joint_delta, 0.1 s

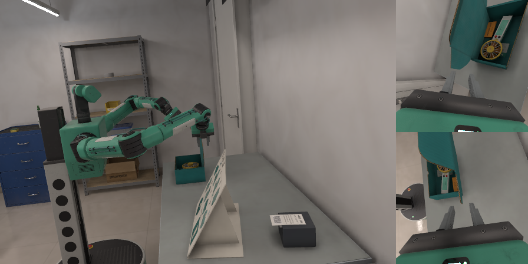R joints 103 52 -89 78 120 -85 -55, 675 -305 241, 7 50 -86, 99 -12 1, 37. L joints 118 47 -103 113 83 -54 -24, 631 129 266, 59 -37 -72, -78 -2 -62, 33. Torso joints 502. Base. Camera 391 -1899 647, 16 97 -21, 98 -18 -9

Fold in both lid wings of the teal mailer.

R499500500500500501499500 L477471519367707448327503 T501 B500500500
